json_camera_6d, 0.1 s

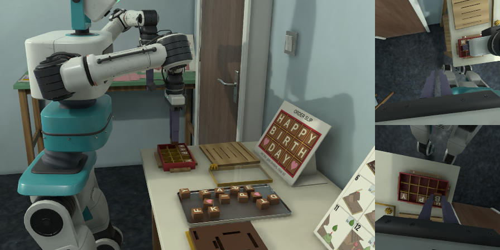R -49 43 1391, -2 95 32, -24 -32 92, 26. L -147 -151 1487, -1 94 33, 20 32 -92, 14. Base. Camera 562, 2 -95 -33
{"right": {"position": [-0.049, 0.043, 1.391], "rotation": [-0.971, 0.062, -0.233, -0.240, -0.316, 0.918], "gripper": 0.026}, "left": {"position": [-0.147, -0.151, 1.487], "rotation": [0.979, -0.055, 0.197, 0.204, 0.324, -0.924], "gripper": 0.014}, "base": [0.000, 0.000, 0.000]}

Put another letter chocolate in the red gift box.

{"right": {"position": [-0.056, 0.043, 1.399], "rotation": [-0.979, 0.054, -0.199, -0.205, -0.325, 0.923], "gripper": 0.023}, "left": {"position": [-0.147, -0.151, 1.487], "rotation": [0.979, -0.056, 0.197, 0.204, 0.323, -0.924], "gripper": 0.014}, "base": [0.000, 0.000, 0.000]}
